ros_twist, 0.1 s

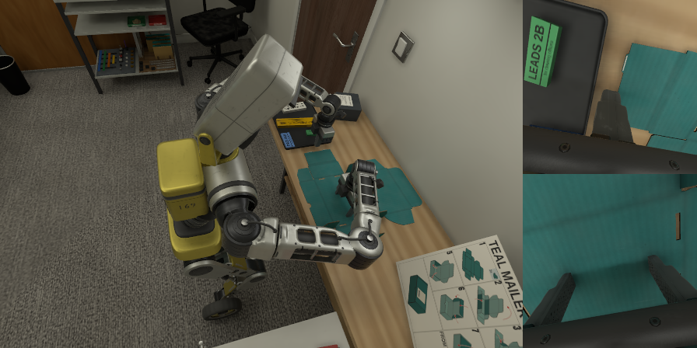R 481 -73 15, 1 0 -100, -1 -100 0, 90. L 481 209 41, 0 0 -100, -1 -100 0, 0. Base. Camera -23 -491 919, 21 55 -81, 96 -27 7

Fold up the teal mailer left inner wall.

right_twist: {linear: {x: 0.000, y: 0.000, z: 0.000}, angular: {x: 0.00, y: 0.00, z: 0.00}}
right_gripper: {position: 0.090}
left_twist: {linear: {x: -0.001, y: 0.003, z: -0.004}, angular: {x: 0.00, y: 0.00, z: 0.00}}
left_gripper: {position: 0.000}
cmd_vel: {linear: {x: 0.000, y: 0.000}, angular: {z: 0.00}}
